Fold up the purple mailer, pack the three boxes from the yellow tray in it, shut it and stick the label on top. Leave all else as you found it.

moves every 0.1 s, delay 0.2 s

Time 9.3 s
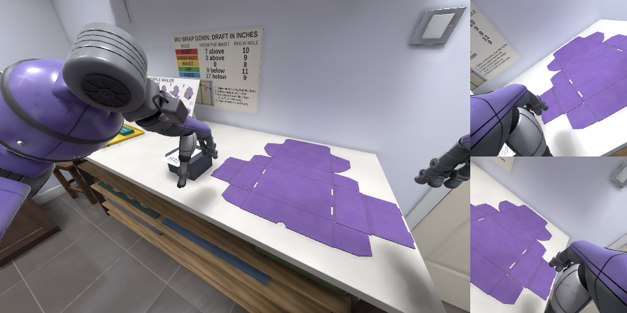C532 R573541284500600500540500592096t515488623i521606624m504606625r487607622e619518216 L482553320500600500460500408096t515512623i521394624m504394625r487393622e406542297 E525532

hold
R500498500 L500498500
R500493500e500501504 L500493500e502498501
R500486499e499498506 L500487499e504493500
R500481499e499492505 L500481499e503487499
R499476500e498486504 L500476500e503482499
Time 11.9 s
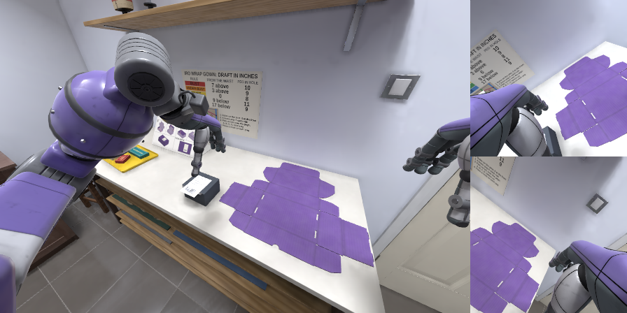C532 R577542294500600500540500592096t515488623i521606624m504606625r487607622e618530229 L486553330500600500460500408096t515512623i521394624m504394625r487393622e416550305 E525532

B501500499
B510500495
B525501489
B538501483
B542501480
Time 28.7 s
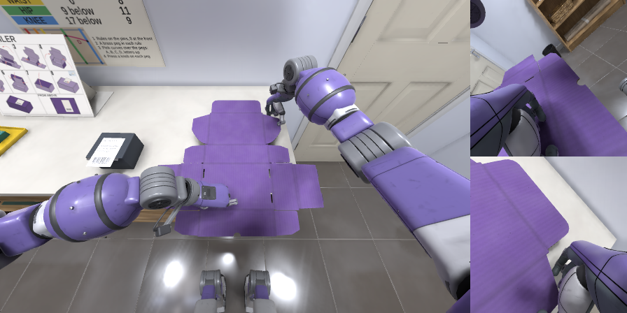C556 R541613365513594468467535588037t515511613i515582614m506544574r490540566e571564291 L489625286498599517400499491026t517482606i516425608m506456574r490460566e397572250 E500556

R500498490
R500495496 L499499501i500498501
R500496499 L499490502502500500500
L498481505504500500500
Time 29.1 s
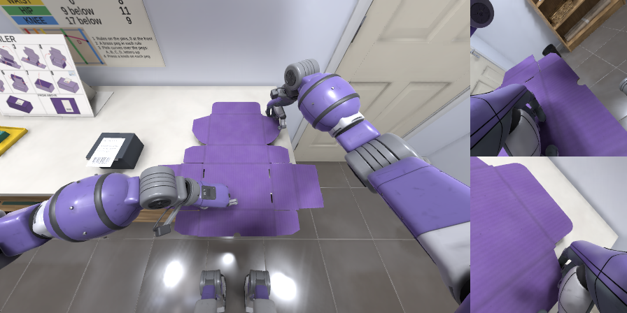C556 R541612361513594468467535588037t515511613i515582614m506544574r490540566e575566289 L489625285497599517400499491026t517482606i516425608m506456574r490460566e397572250 E500556

R500499500 L495483511509501501500i500500499
L491490518514501501500i500501499
L489495522517502501500
R500500500 L489498522517502501500
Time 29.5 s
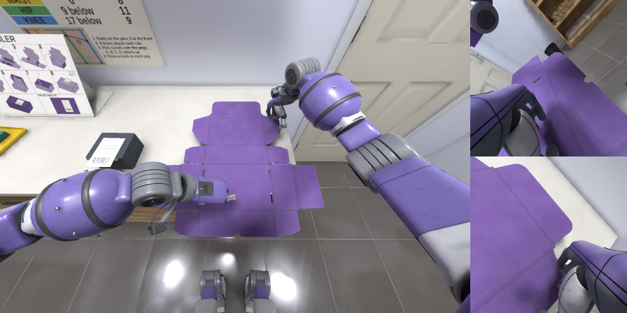C556 R541612361513594467467535588037t515511613i515582614m506544574r490540566e575566289 L487619290497596529400499492027t517482606i516424608m506456574r490460566e395570250 E500556

L490500521518502501500
L491501518518502501500
L492503514519503501500
L494506510518503500500
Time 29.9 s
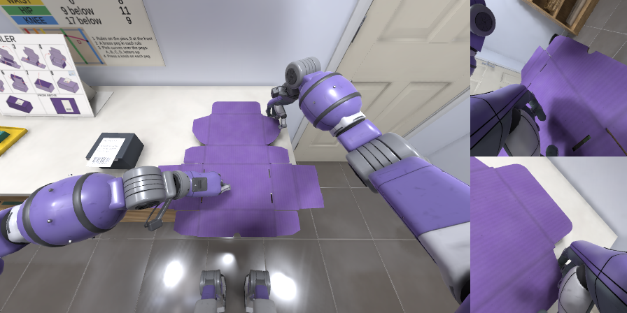C556 R541612361513594467467535588037t515511613i515582614m506544574r490540566e575566289 L482618300496586552400499495026t517482606i516424608m506456574r490460566e392568246 E500556

L495509507515502500500
L496511505511501500500
L498513503507500500500
L500515501
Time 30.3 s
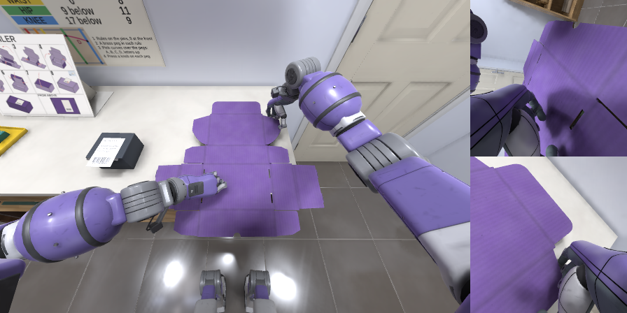C556 R541612361513594467467535588037t515511613i515582614m506544574r490540566e575566289 L480621304498571570400500498026t517482606i516424608m506456574r490460566e392570239 E500556

L500512500
hold
Ri501500500
hold
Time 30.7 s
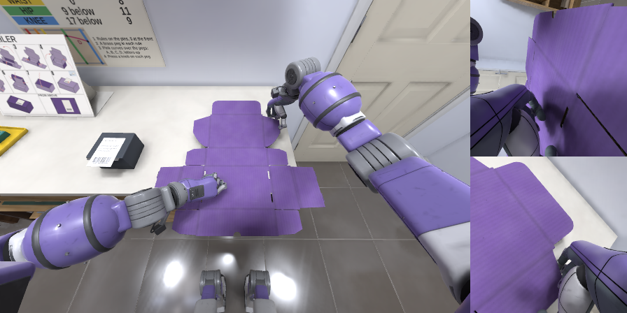C556 R542612361513594467467535588037t515511613i515583614m506544574r490540566e575566289 L480623305498570572400500497026t515482606i516424607m506456574r490460566e393572238 E500556

R500497500500499500500
R501481495501495501500e512494499 L499509500
R502464489502490501500 L499511500
R503455482502487501500i500499500 Li500501501
R503456478501486502500 Lt502500501
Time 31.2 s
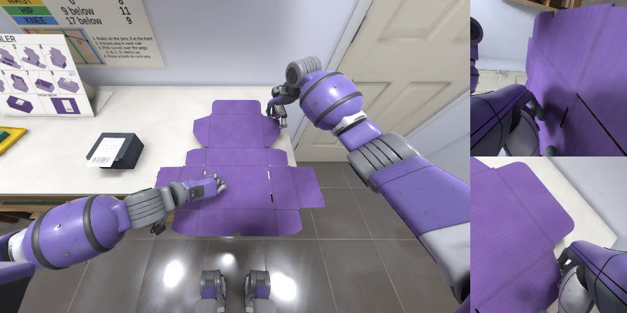C556 R542607359514594469463534587037t515511613i515583614m506544574r490540566e579564288 L480622304498570572400500497026t515481606i516424607m506456574r490460566e393572238 E500556

R504459475499485505500i500498499
R504462471498485507500
R504466468496485508500 Lt503500501
R504470465495485509500
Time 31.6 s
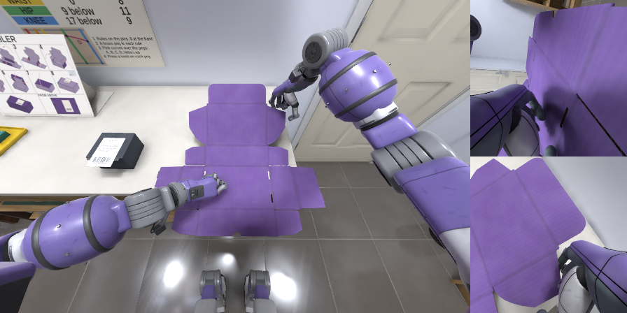C556 R544589350515595473445531577037t515511613i515583614m506544574r490540566e588562286 L480623305498570572400500497026t515482606i516424607m506456574r490460566e393572238 E500556

R504475462493485510500e524491488
R504479459493486510500i501498500e529486485
R504484457492486510500e528488482 Lt504500500
R503490456491486509500e523495481 Lt504500501
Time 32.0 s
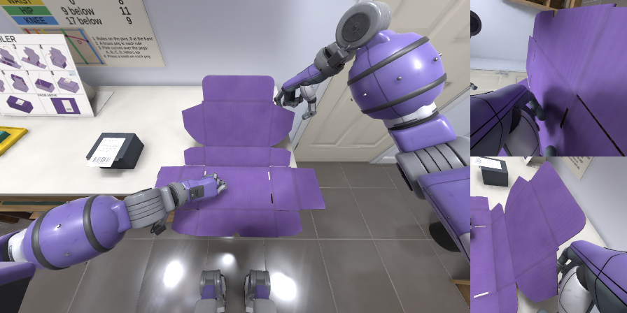C556 R545577334509595470426527561037t515511613i515583613m506544574r490540566e598558280 L480623304499570572400501498026t515482606i516424607m506456574r490460566e393572238 E500556

R503497455491486509500e523495480
R503502455491486508500e521498478 Lt505499501i500501502
R503508455490486508500
R502513457490486507500
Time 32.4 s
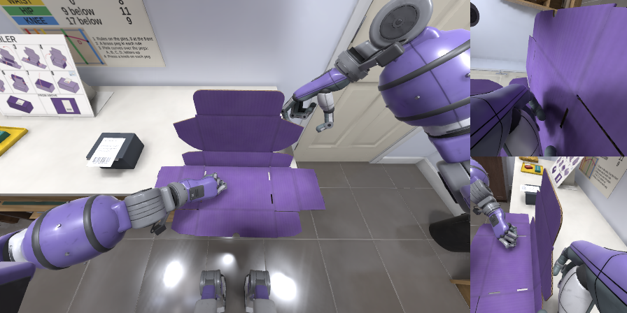C556 R547573315505592461412522542037t515511613i515582613m506544574r490540566e608556272 L480622304499570572400500498026t515482606i516424607m506456574r490460566e393572238 E500556

R501519458489486506500i500499500 Li500501502
R501522461489487506500 Lt506499501
R501524466490488505500
R501523473492490504500
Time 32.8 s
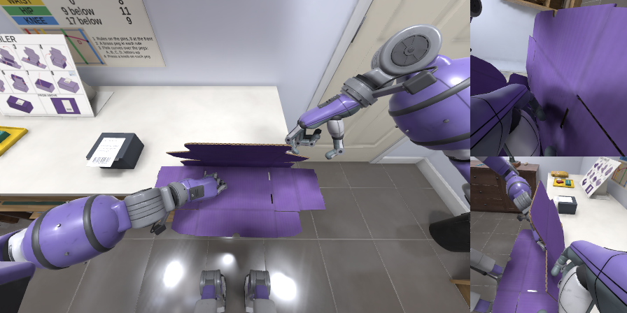C556 R548580294506585448403517518037t515511613i515581613m506544574r490540566e612560263 L480623304499570572400500498026t515482606i516425607m506456574r490460566e393572238 E500556

R500517483495493502500
R500507494498496501500i500500501 Lt507499501
R500493511502498499500 Lt507499500
R500482525506500499500i500501501
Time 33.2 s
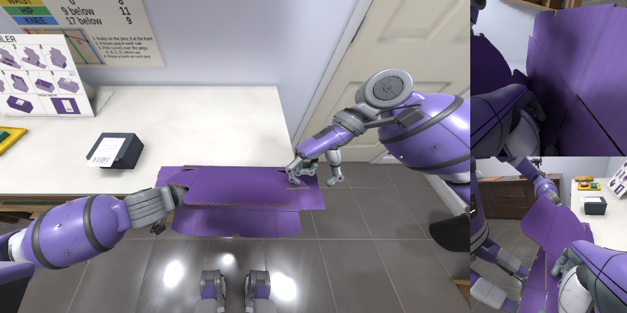C556 R548587285508581443401515506036t515511613i515581613m506544574r490540566e612563259 L480622305499570572400500498027t515482606i516425607m506456574r490460566e392572238 E500556

R499476538509500498500i500501500e491486527 Lt507498500
R499475546510500498500e490480531
R499479551511500498500e488476532
R500485551512500498500i500501500e487479528
